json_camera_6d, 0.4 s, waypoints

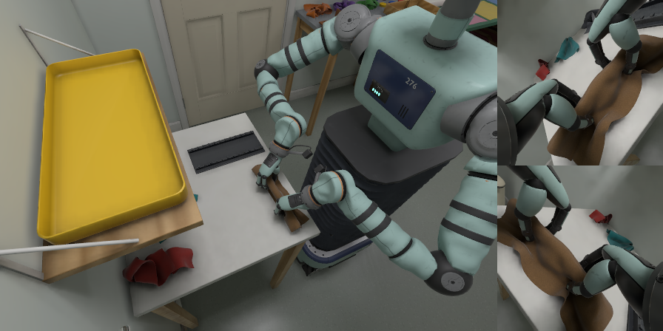R 65 62 815, 6 68 73, -79 48 -38, 15, tips 13 21 105, 18 49 105, 3 48 105. L 108 136 763, -6 48 88, 98 -12 13, 10, tips 14 -22 105, 18 -46 105, 3 -44 105. Base. Camera 709, 3 -59 -80
{"right": {"position": [0.065, 0.062, 0.815], "rotation": [0.610, 0.552, -0.569, -0.790, 0.479, -0.382], "gripper": 0.015, "thumb": [0.013, 0.021, 0.105], "index": [0.018, 0.049, 0.105], "middle": [0.003, 0.048, 0.105]}, "left": {"position": [0.108, 0.136, 0.763], "rotation": [-0.167, -0.871, 0.461, 0.984, -0.120, 0.130], "gripper": 0.010, "thumb": [0.014, -0.022, 0.105], "index": [0.018, -0.046, 0.105], "middle": [0.003, -0.044, 0.105]}, "base": [0.000, 0.000, 0.000]}

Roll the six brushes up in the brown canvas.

{"right": {"position": [0.065, 0.065, 0.818], "rotation": [0.609, 0.554, -0.568, -0.791, 0.479, -0.380], "gripper": 0.000, "thumb": [0.013, 0.030, 0.103], "index": [0.017, 0.045, 0.104], "middle": [0.003, 0.045, 0.104]}, "left": {"position": [0.107, 0.139, 0.766], "rotation": [-0.169, -0.872, 0.460, 0.984, -0.122, 0.131], "gripper": 0.000, "thumb": [0.013, -0.031, 0.103], "index": [0.017, -0.040, 0.103], "middle": [0.003, -0.041, 0.104]}, "base": [0.000, 0.000, 0.000]}
